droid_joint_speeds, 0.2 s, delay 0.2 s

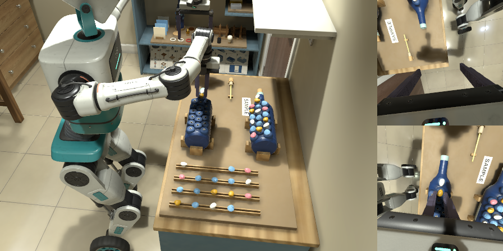R joints 97 -2 -93 73 -82 89 -8, 454 74 161, 0 0 -100, 99 -13 0, 22. L joints 129 66 -116 99 106 -98 114, 431 383 253, 0 0 -100, -99 12 0, 128. Torso joints 341. Base. Camera 385 -976 988, 1 72 -69, 100 -1 0

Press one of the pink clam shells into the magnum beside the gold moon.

[0.04, 0.78, 0.02, 0.93, -0.01, 0.01, 0.00, 0.72, 0.00, 0.01, 0.00, 0.00, 0.00, 0.00, -0.01, 0.00, 0.000, 0.000, 0.000, 0.00]
